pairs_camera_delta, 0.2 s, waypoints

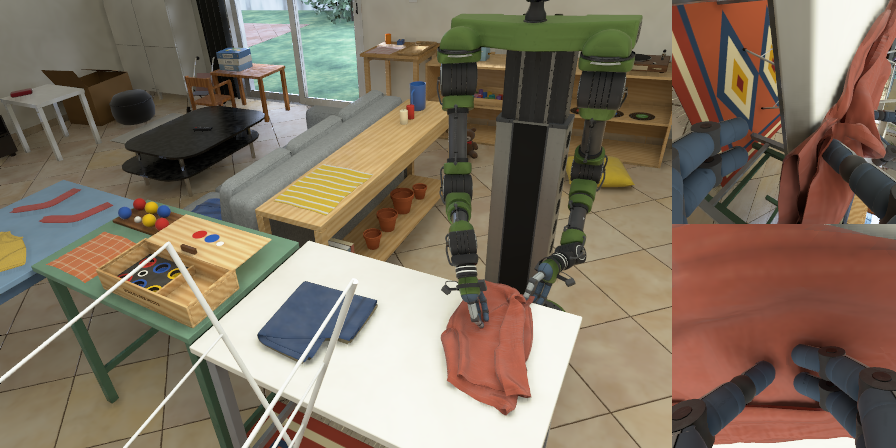R 425 282 1481, 37 87 32, 37 -45 81, 12, tips 0 -15 145, 12 14 146, -12 14 146. L 606 240 1587, -60 79 -15, -49 -51 -71, 53, tips 0 36 146, 12 -34 147, -12 -34 146. Base. Camera 1852, -9 -85 -52

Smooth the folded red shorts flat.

R: position x=+0 y=+5 z=+3 rotation rx=+0.0 ry=-0.1 rz=+0.0 grip=+2 thumb thumb_x=+0 thumb_y=+0 thumb_z=+0 index index_x=+0 index_y=+3 index_z=+1 middle middle_x=+0 middle_y=+0 middle_z=+0 | L: position x=+0 y=+1 z=+0 rotation rx=+0.1 ry=+0.0 rz=-0.1 grip=-15 thumb thumb_x=+0 thumb_y=-5 thumb_z=+0 index index_x=+0 index_y=+0 index_z=+0 middle middle_x=+0 middle_y=+0 middle_z=+0 | base forward=+0 left=+0 turn_left=+0.0
